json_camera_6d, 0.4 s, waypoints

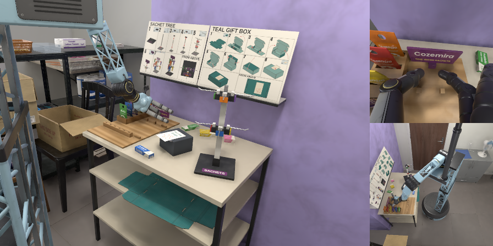R -180 -57 1431, 46 42 78, 79 21 -57, 32, tips 0 -29 176, 30 122 159, 0 27 178, -30 122 159. Base. Camera 552, 7 -93 -37
{"arm": {"position": [-0.180, -0.057, 1.431], "rotation": [0.408, -0.882, 0.236, 0.792, 0.213, -0.573], "gripper": 0.032, "thumb": [0.000, -0.029, 0.176], "index": [0.030, 0.122, 0.159], "middle": [0.000, 0.027, 0.178], "ring": [-0.030, 0.122, 0.159]}, "base": [0.000, 0.000, 0.000]}

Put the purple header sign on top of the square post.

{"arm": {"position": [-0.159, -0.040, 1.464], "rotation": [0.402, -0.886, 0.230, 0.791, 0.210, -0.574], "gripper": 0.033, "thumb": [0.000, -0.030, 0.176], "index": [0.030, 0.125, 0.156], "middle": [0.000, 0.027, 0.178], "ring": [-0.030, 0.126, 0.156]}, "base": [0.000, 0.000, 0.000]}
